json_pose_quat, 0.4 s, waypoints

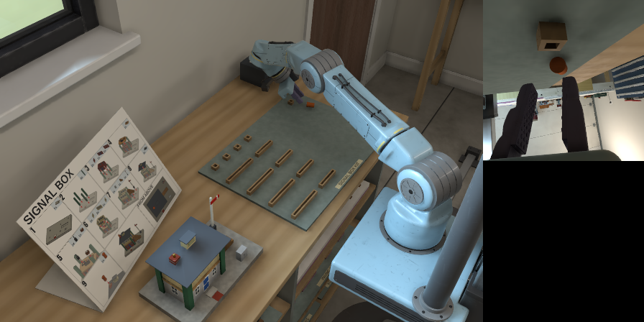R 594 -333 51, -59 -29 -75, 44 -90 -1, 26. Base. Camera -74 943 1062, 43 -60 -68, -82 -58 0
{"arm": {"position": [0.594, -0.333, 0.051], "rotation": [0.078, 0.911, 0.214, -0.344], "gripper": 0.026}, "base": [0.000, 0.000, 0.000]}

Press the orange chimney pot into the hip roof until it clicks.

{"arm": {"position": [0.592, -0.339, 0.044], "rotation": [0.078, 0.911, 0.212, -0.344]}}
